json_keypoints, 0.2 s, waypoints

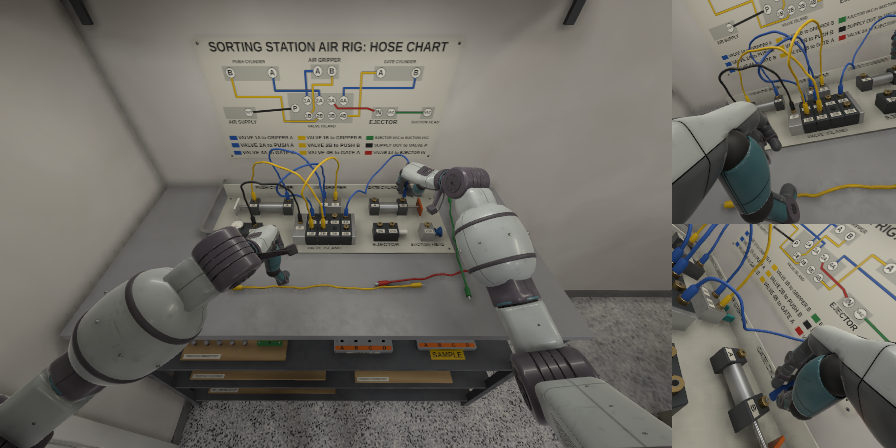R 840 -244 104, 47 0 -88, 71 60 37, 0, tips 18 49 153, 36 69 156, 8 61 152. L 526 133 116, 11 -24 -96, -97 -25 -5, 35, tips 23 -20 140, 23 -96 142, 9 -54 93. Base. Head 0 45. Camera 117 -1 665, 71 0 -71, 0 -100 0
{"right": {"points": [784.2, -243.4, 210.4, 833.2, -250.0, 100.6, 847.3, -238.0, 108.1], "thumb": [18.2, 48.5, 152.6], "index": [35.8, 69.4, 155.9], "middle": [8.5, 60.8, 152.3]}, "left": {"points": [512.5, 161.4, 231.3, 499.6, 125.6, 114.3, 552.6, 139.6, 117.0], "thumb": [22.7, -20.1, 139.5], "index": [23.1, -96.5, 141.7], "middle": [8.7, -54.4, 93.1]}, "base": [0.0, 0.0, 0.000], "head": [-0.001, 0.785]}

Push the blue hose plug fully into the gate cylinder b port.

{"right": {"points": [788.1, -242.3, 207.4, 837.2, -249.1, 97.6, 851.3, -237.1, 105.1], "thumb": [23.9, 70.6, 144.5], "index": [31.2, 54.4, 149.8], "middle": [8.0, 54.4, 148.6]}, "left": {"points": [513.0, 161.7, 230.9, 499.9, 125.8, 113.8, 553.3, 139.9, 116.5], "thumb": [22.6, -19.2, 139.6], "index": [23.1, -96.3, 141.6], "middle": [8.7, -55.0, 93.1]}, "base": [0.1, 0.0, 0.000]}
